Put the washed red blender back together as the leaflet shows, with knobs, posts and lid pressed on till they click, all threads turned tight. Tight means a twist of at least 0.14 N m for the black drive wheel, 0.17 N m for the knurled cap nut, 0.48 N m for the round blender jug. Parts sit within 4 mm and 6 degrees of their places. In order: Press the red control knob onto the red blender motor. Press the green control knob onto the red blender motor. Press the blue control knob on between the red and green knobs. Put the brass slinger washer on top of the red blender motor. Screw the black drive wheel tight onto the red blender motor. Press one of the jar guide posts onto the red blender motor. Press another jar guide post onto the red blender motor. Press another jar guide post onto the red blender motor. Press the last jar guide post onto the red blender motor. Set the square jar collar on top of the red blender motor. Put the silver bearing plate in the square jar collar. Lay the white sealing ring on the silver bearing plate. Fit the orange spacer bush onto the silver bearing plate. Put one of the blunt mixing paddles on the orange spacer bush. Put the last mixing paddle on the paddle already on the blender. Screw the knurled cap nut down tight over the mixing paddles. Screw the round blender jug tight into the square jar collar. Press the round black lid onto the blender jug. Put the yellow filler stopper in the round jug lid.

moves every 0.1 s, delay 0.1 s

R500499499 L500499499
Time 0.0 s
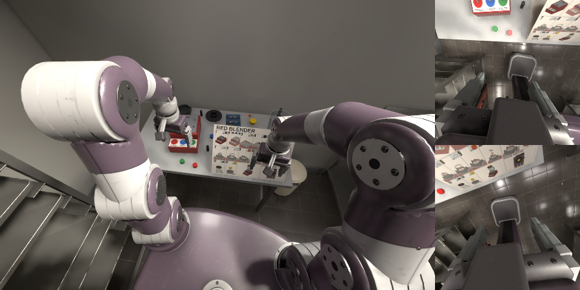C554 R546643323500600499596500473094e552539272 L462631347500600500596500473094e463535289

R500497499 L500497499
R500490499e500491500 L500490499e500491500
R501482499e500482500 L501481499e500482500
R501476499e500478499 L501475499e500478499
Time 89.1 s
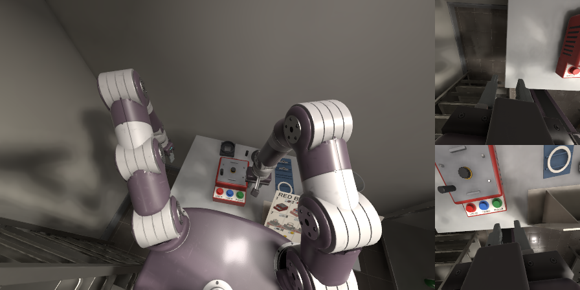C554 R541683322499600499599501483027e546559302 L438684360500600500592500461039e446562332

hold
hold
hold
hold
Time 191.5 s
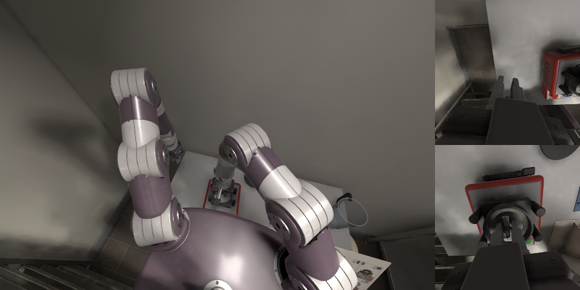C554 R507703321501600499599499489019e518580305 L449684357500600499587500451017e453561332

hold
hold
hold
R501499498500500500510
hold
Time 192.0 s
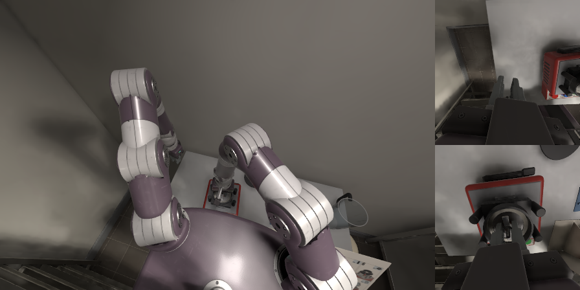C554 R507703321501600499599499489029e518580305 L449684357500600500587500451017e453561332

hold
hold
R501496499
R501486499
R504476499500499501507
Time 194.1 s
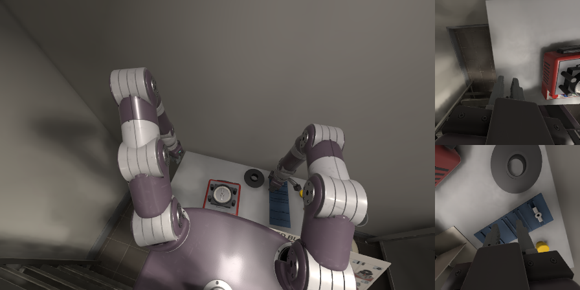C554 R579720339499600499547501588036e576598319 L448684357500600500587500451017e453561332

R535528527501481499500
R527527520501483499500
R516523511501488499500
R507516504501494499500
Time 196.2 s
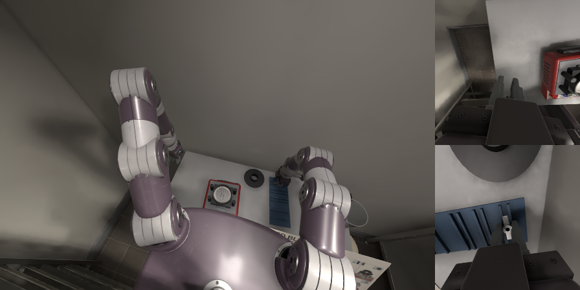C554 R593740351500600499516501599019e582622320 L448684357500600500587500451017e453561332

R498493499
R494483499
R483474500
R466468501
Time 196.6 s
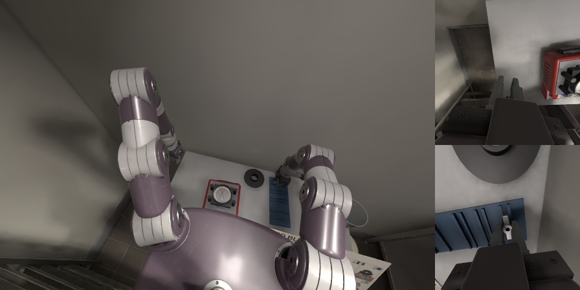C554 R591735351500600500516500599019e579615320 L448684357500600499587500451017e452561332

R453466501
R447469500
R444472499
R444473498
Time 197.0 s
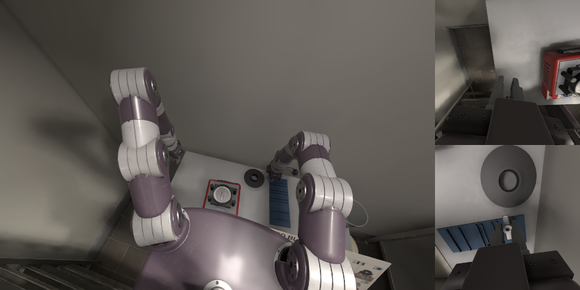C554 R571722352501600500516500599019e564600322 L448684357500600499587500451017e453561332

R445474494500499501500
R445474489
R446473484
R448473478
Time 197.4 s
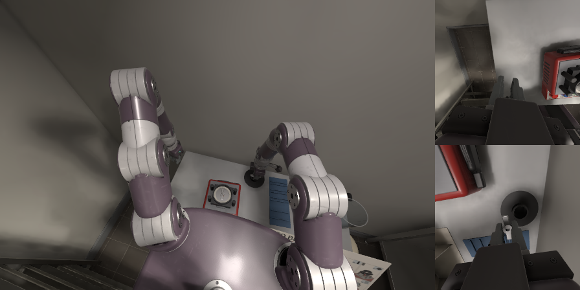C554 R547710349501600500515499599019e547588319 L448684357500600499587500451017e453561332

R450473473499499501500
R453473469
R455474466
R456475464
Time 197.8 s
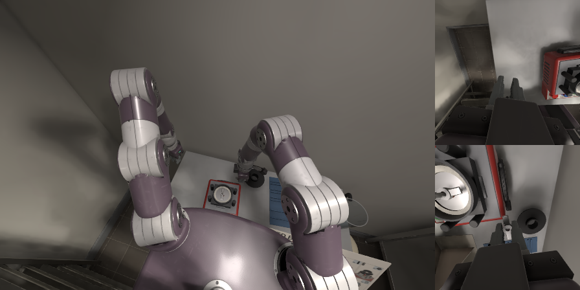C554 R526699337501600500514500599019e533576310 L449684357500600499587500451017e453561332

R459478465
R464485467
R473495475499499501500
R484505485
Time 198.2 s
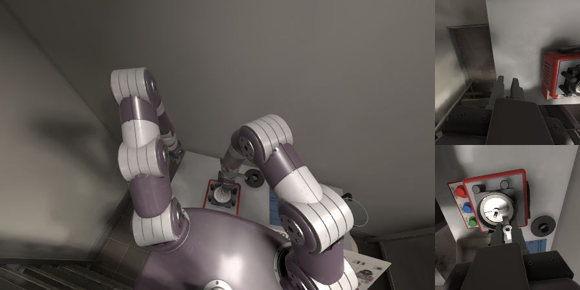C554 R510691323501600500514500599019e522570300 L449684357500600499587500451017e453561333

R493508493
hold
hold
hold
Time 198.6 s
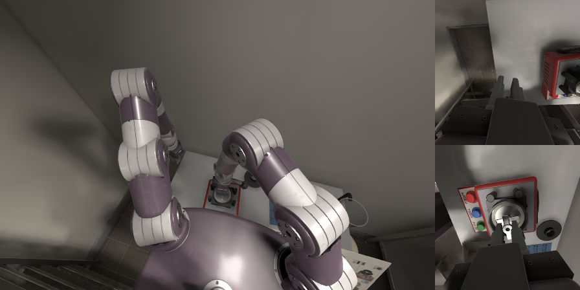C554 R507694321500600499514501599019e520571300 L449684357500600499587500451017e453561332

hold
hold
R501500499
R501502500500499500500
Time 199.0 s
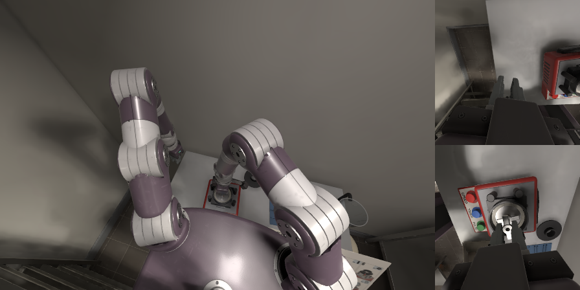C554 R507694321500600499513501599019e521571300 L449684357500600500587500451017e453561333

R501503499500498500500
R501502499500498500500
R501502499
R501503499501499500500
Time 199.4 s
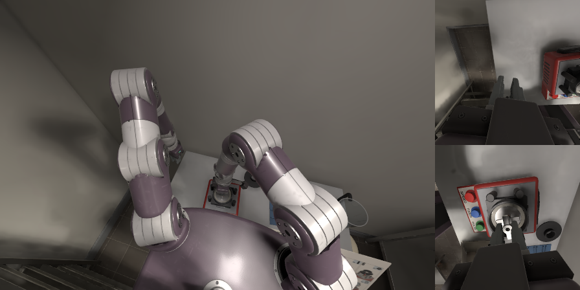C554 R507695321500600499511501599019e520573301 L449684357500600499587500451017e453561332

R500504499
R500504499500500500500
R501504499
R501504499
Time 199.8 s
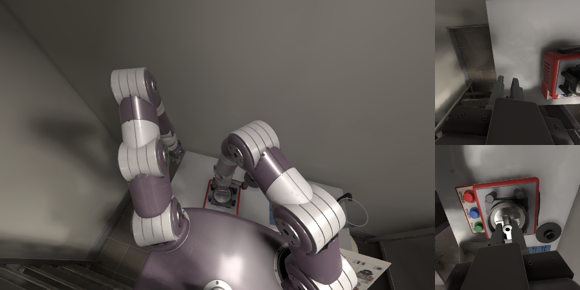C554 R507697321500600499510501599019e520575302 L449684357500600500587500451017e453561332

R501504498
R501504498
R501504498
R501504499
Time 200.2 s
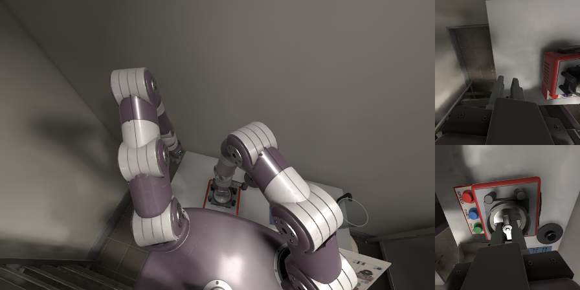C554 R507699321500600499511501599019e519576302 L449684357500600500587500451017e453561332

R500504499
R500504499
R501504499
R501504499
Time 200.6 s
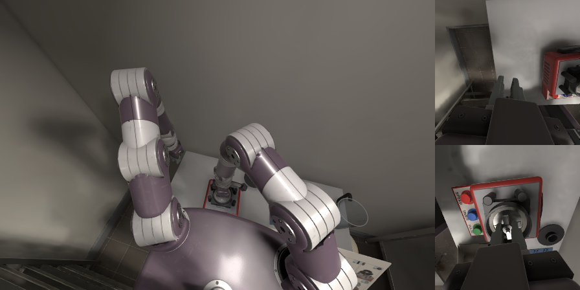C554 R507701321500600499511500599019e519578303 L449684357500600500587500451017e453561332

R501499499
hold
hold
hold
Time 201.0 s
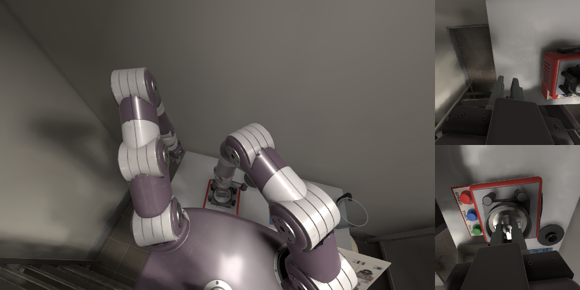C554 R507701321500600499511501599019e519578303 L449684357500600499587500451017e453561332

hold
hold
hold
R501499498500500500510
